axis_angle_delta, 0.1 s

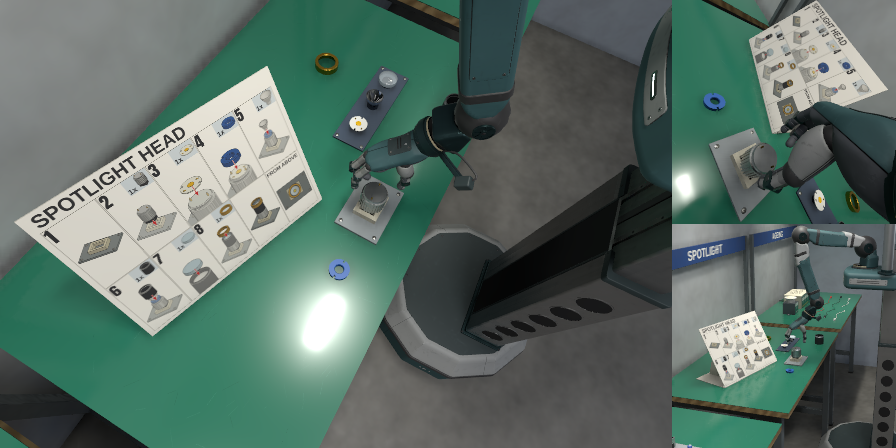R 390 147 116, 1 -3 -100, 91 41 -1, 62, tips 15 3 125, 22 92 126, 4 69 118. Camera 345 534 757, 11 -39 -92, -89 -45 8

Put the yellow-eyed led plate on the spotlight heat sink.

rotation: -0.72 -0.41 -0.56 0.1; gripper: 7.1; thumb: 0.0 -1.5 -0.2; index: -0.6 1.3 -0.2; middle: 0.1 -2.6 -3.9
